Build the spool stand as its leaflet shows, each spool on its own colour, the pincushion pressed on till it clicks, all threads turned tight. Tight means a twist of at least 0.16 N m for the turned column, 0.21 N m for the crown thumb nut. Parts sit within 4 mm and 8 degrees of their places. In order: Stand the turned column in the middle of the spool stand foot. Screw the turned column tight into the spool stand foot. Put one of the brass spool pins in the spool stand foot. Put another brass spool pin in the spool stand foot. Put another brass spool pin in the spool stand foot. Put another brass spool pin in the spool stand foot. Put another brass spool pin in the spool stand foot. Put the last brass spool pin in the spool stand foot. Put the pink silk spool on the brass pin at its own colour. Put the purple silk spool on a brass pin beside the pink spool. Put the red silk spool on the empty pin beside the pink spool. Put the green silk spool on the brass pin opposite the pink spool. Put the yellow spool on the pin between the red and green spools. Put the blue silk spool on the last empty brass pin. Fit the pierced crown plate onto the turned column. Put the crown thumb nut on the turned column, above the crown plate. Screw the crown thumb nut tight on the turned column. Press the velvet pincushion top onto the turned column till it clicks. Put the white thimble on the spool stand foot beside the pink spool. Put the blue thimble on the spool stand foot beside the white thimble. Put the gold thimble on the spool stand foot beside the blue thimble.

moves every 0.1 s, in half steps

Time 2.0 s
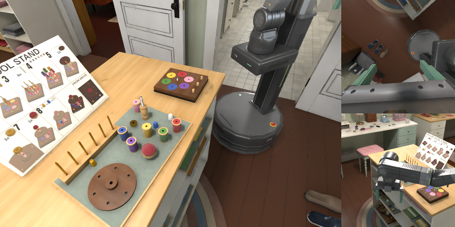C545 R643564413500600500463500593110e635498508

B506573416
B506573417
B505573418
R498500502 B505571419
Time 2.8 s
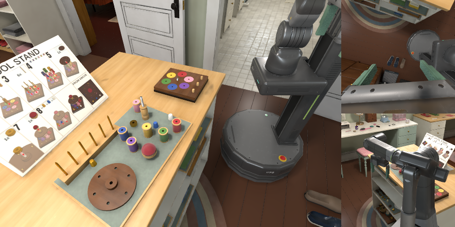C545 R597564367500600500511500599110e634498455

B503558434
B503554439
B503549444
B502545449
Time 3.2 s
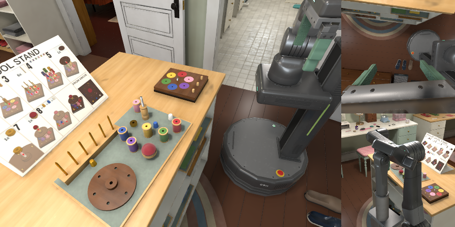C545 R574564357500600500528500596110e627498436

B501540454
B501535460
B501529466
B501524473
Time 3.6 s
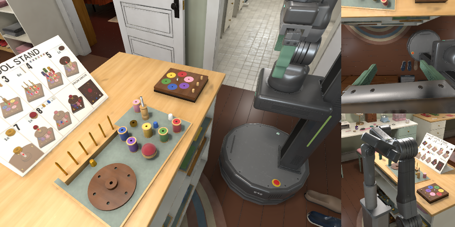C545 R560564352500600500539500592110e620498424

B500518480
B500512486
B500506493
B500505498
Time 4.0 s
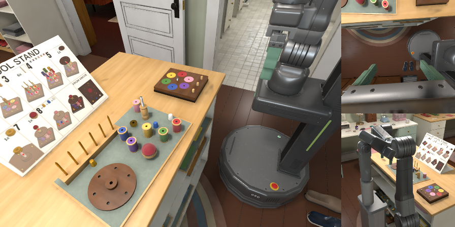C545 R555564351500600500543500590110e617498420

B499510500
B499520500
B498531501
B498541501
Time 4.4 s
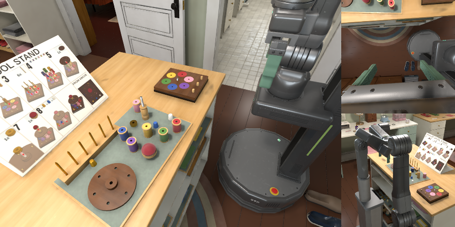C545 R551564342500600500542500591110e614498412

B497549500
B497555500
B497561500
B497565500
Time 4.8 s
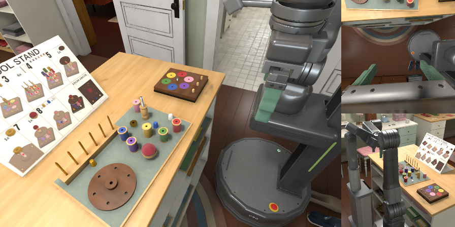C545 R540564315500600500542500591110e603498383

B496567500
B496567500
B497566500
B498565500
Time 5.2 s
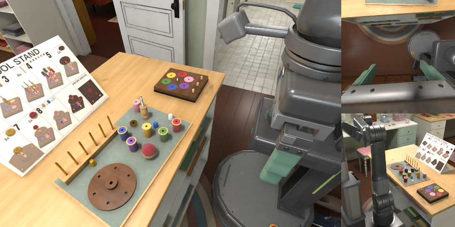C545 R536562292499600500542501591110e595498363

B500562499
B499555500
B498547500
B496538501
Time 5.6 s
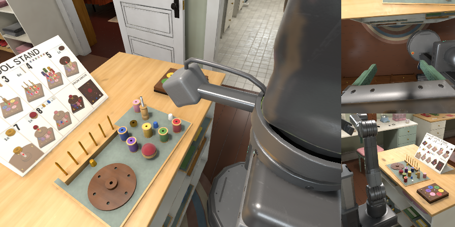C545 R522564271500600500543500590110e583498338

B496528501
B497518500
B499508500
hold
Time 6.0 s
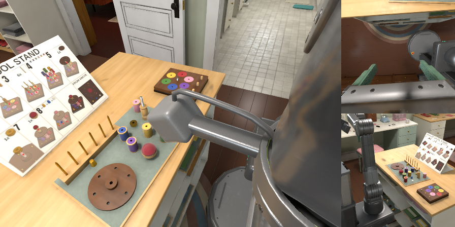C545 R520564264500600500542500591110e580498330

hold
hold
hold
hold
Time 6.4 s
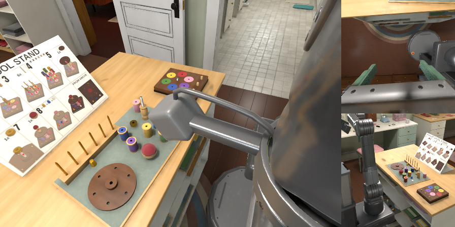C545 R521564264500600500542500591110e580498330

hold
R489508515500496500460
R480514537500492500460
R470520560500486500460
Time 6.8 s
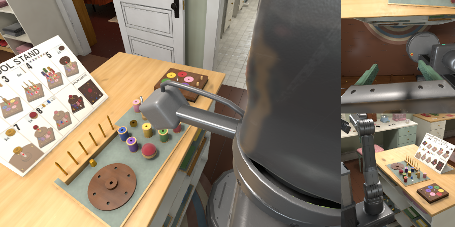C545 R518566270500600500538500592091e580498331

R463526576500482500460
R458528586500480500464
R458530588500478500500
R458530590502478500500
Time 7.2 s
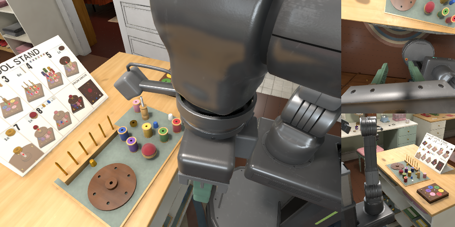C545 R510571289500600499523501597044e581497337

R458528590502478500500
R456528589502478500500
R456530589502478500500
R456530589502478500500
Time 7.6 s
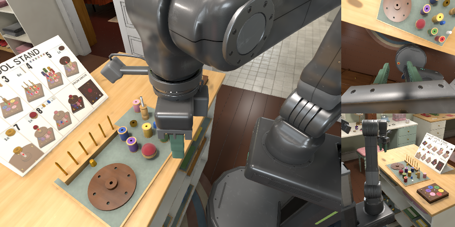C545 R501577309500600500507500600044e580497341

R458530590502478500500
R458528590500478500500
R458528590500478500500
R456530589502480500500
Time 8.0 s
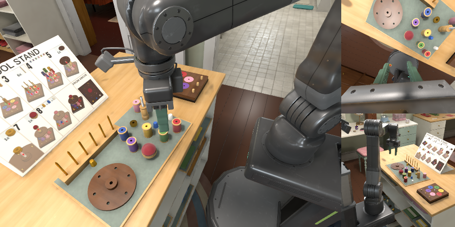C545 R493583329500600499490501600044e575497342

R456530589502480500500
R456530589502478500500
R456528589502478502500
R456528589502478502500
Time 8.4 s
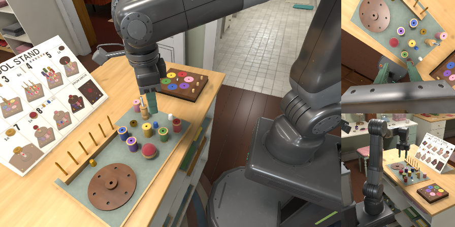C545 R484589349500600499474501597044e567499345

R456528591502478500500
R456530591502478500500
R456530589500478500500
R458528586500480500500
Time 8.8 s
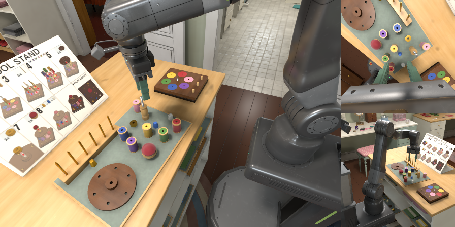C545 R475595369501600499458501591044e556502349

R461526580502482500500
R470520560502486500500
R479514539502490500500
R489508519
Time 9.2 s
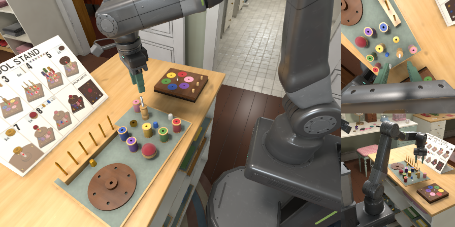C545 R470598380501600500450500587044e548506354

hold
hold
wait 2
R494504500
R492506497
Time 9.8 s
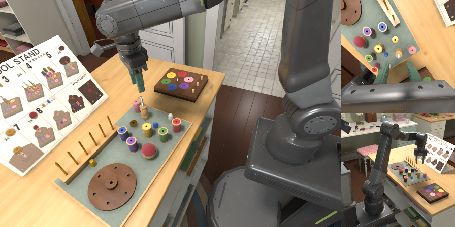C545 R470598381500600500450500587044e547506354

hold
hold
hold
R498520502
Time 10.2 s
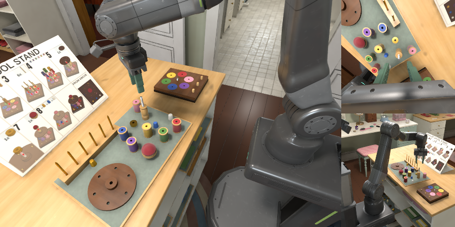C545 R469599380500600500450500587044e547506354

R498538502
R496554504
R496562504
R498570502
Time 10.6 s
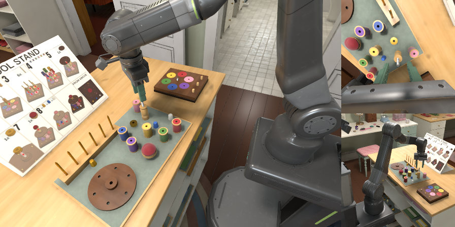C545 R469611381501600500450500587044e543508355

R498572500500500502500
R498568500
R496560500
R496548498
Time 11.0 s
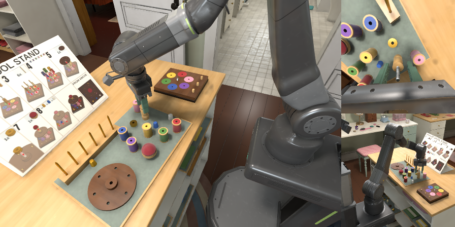C545 R469624381500600500450500587044e537512356

R496534498
R498518500
R498508500
hold
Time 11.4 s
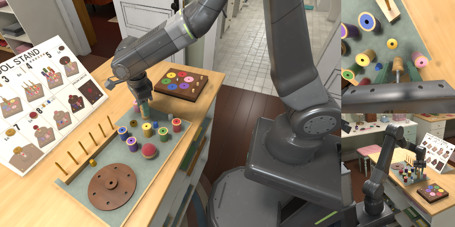C545 R470627381500600500450500587044e535513356

R496502498500500500472
R496502500
hold
hold
hold
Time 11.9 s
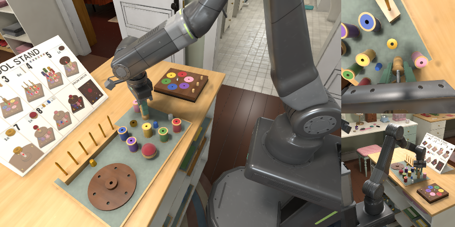C545 R469627381499600500450500587026e535513356

hold
R498500500
R502486506500494498500
R509474519500488498500
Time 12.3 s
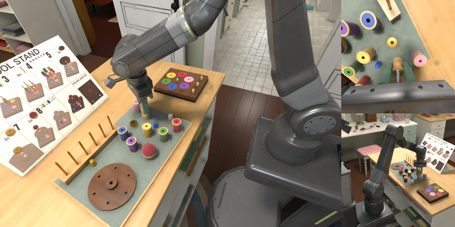C545 R470625382500600500447500585026e536512356

R525472544500480500500
R540478569500474500500
R549482583500470500500
R551486585500470500500
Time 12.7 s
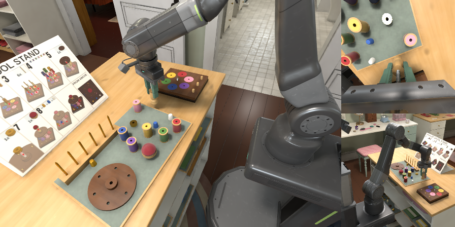C545 R480619398499600499431500573026e542509361

R553488586500470498500
R553490586502470498500
R553488586502468500500
R553488586502470500500
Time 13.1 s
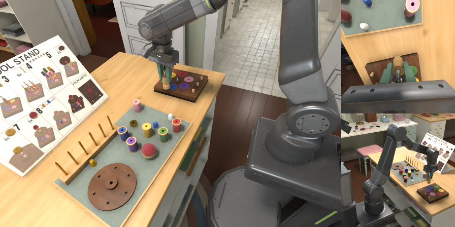C545 R492616417499600500416500555026e549507368

R549490583502472498500
R545490577500472498500
R534492560500478498500
R522496539502486500500
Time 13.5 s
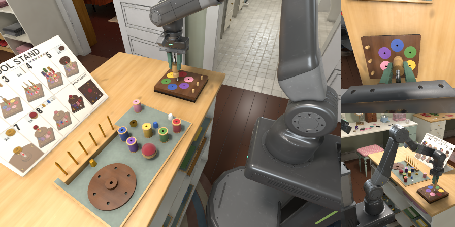C545 R501614432500600500408500539026e552507375

R507500516502494500500
R500502504
hold
hold
R498508500
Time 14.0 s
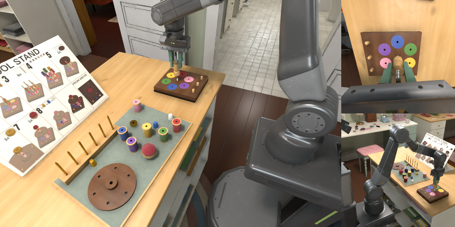C545 R502614433500600500407500538026e553507376

R500512500
R498516500
R498520498
R498522498
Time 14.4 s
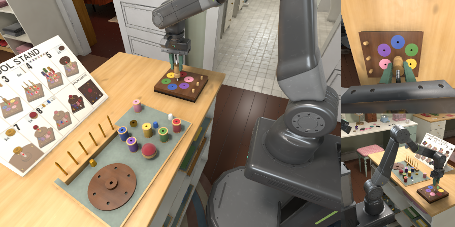C545 R502617433500600500407500538026e552508376

R496520500
R496516500
R498512500
R498514500
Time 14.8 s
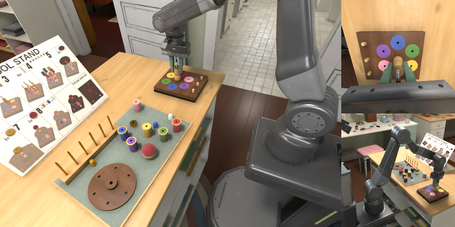C545 R502620433500600500407500538026e551508377

R496512500
R496508500
hold
hold
R496508500500546500500
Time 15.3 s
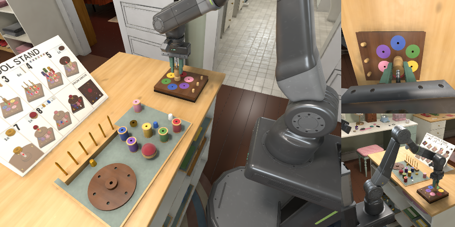C545 R502620433500600500407500538026e550509378

R496508502500594500500
R496508502500612500500
R496508500500614500500
R498508500500614500500
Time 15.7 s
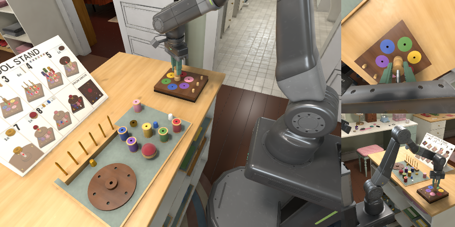C545 R502620433500600500469500595026e550509378

R498508500500614500500
R498508500500616500500
R498508500500616500500
R498508498500614500500
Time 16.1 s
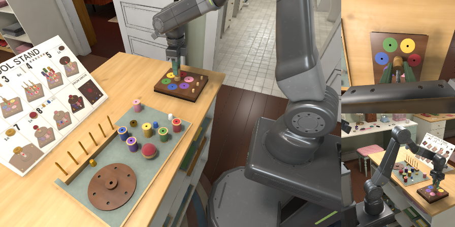C545 R502620433500600500542500591026e550509378

R498508498500614500500
R498508498498614500500
R498508498500614500500
R498508498500614500500
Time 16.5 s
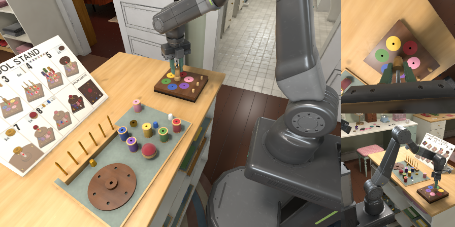C545 R502620434500600500596500529026e550509378

R496508498500616500500
R496508498500616500500
R496508496500614500500
R496508496500614500500
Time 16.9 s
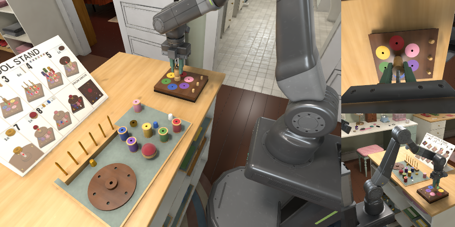C545 R502620434500600500584500446026e550509378

R496508498500614500500
R494508498500614500500
R494508498500614500500
R494508498500614500500
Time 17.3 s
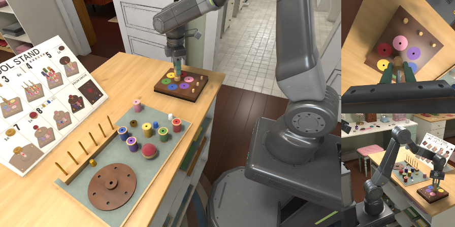C545 R503620433500600500516500401026e550509378

R494508498500608500500
R494508498500568500500
R494508500500524500500
hold
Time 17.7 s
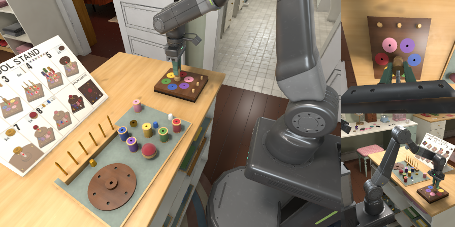C545 R503620433500600500465500406026e550509378

hold
R494508500500502500510
R494508500500502500509
hold
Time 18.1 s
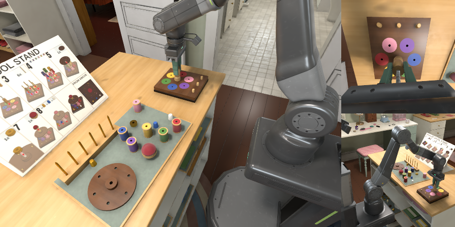C545 R503620433500600500464500407026e550509378

hold
hold
hold
R498500498500474500500
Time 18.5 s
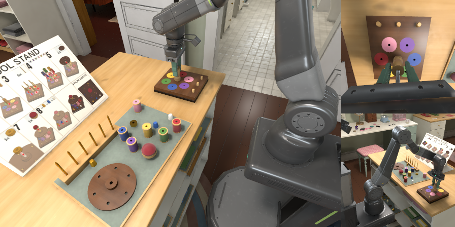C545 R502621433500600500467500406035e550509378

R496498498500430500500
R496498500500400500500
R496502500500390500500
R498504500500390500500
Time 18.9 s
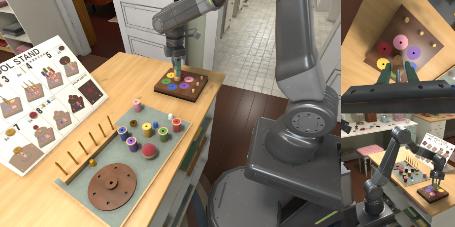C545 R502621433500600500539500408035e550509378

R498504500500390500500
R498502500500390500500
R496502500500390500500
R496502500500388500500
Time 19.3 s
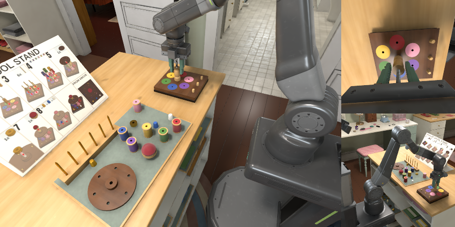C545 R502620433500600500594500466035e550509378

R496504500500388500500
R498504498500390500500
R498504498500390498500
R498502500500390498500
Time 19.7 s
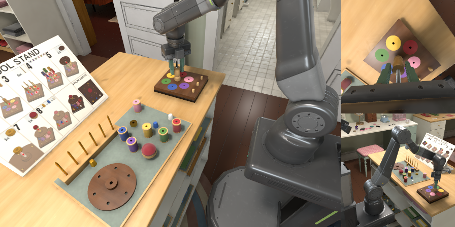C545 R502621433500600500588500547035e550509378

R496502500500390500500
R496502500500390500500
R498504500500388500500
R498504500500388500500
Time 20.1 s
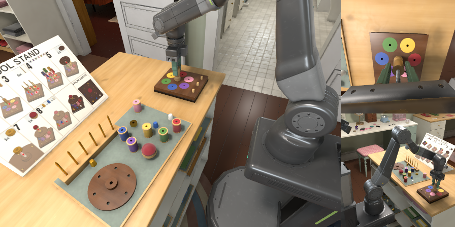C545 R502621433500600500524500597035e550509378

R496502498500390500500
R496502498500390500500
R496504500500390500500
R498504500500390500500
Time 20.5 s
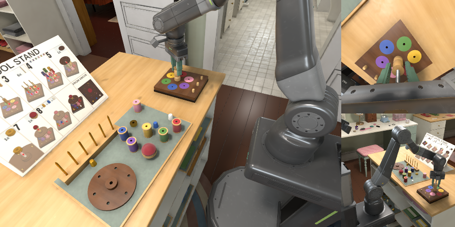C545 R502621433500600499445500583035e550509378

R498502500500390500500
R498502498502388500500
R496502500502388500500
R496504500500390500500
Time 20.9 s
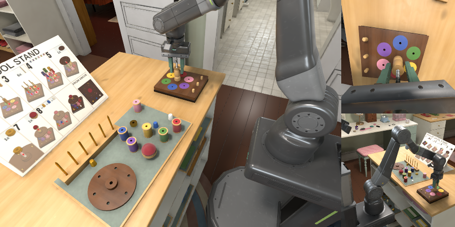C545 R502620433500600500401500514035e550509378

R496504500500390500500
R498502500500390500500
R498502498500390500500
R496504500500414500487
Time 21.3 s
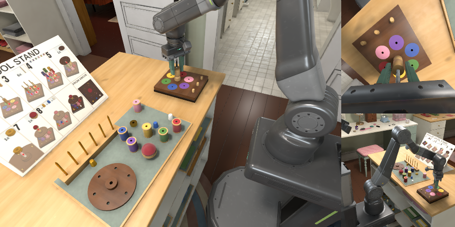C545 R502620433500600500421500438035e550509378

R496504500500458500500
hold
hold
hold
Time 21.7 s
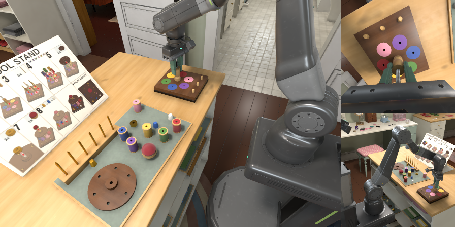C545 R502621433500600500428500431027e550509378

hold
hold
R496502498500500500494
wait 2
R496502498500546500500
R496502498500592500500
R496502498500610498500
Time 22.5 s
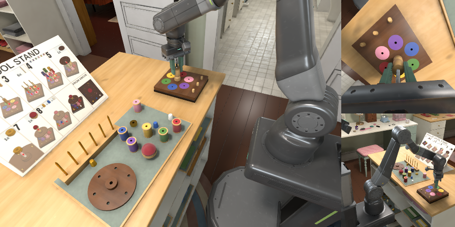C545 R502621433500600500409500458027e550509378

R496502498500612498500
R496502498500612500500
R496502498500612500500
R496502498500612500500
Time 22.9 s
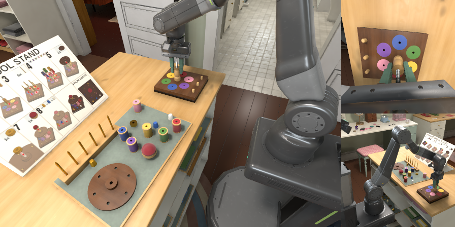C545 R502621433500600500408500539027e550509378

R496502498500612500500
R496502498500612500500
R496502498500612500500
R494502498500612500500
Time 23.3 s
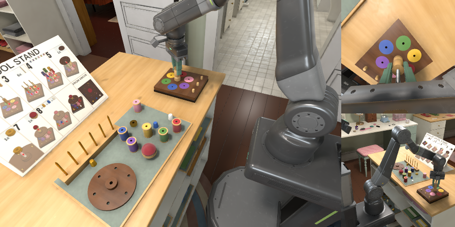C545 R502621433500600500467500594027e550509378

R494502498500612500500
R494502498500612500500
R494502500498612500500
R494502500498612500500
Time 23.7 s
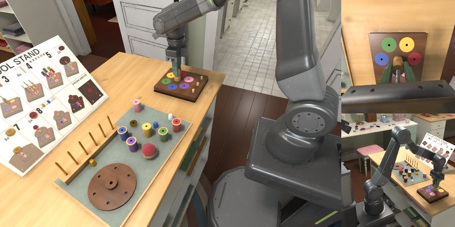C545 R502621433500600500547500588027e550509378

R494502500500614500500
R494504500500612500500
R496504500500612500500
R496504500500612500500
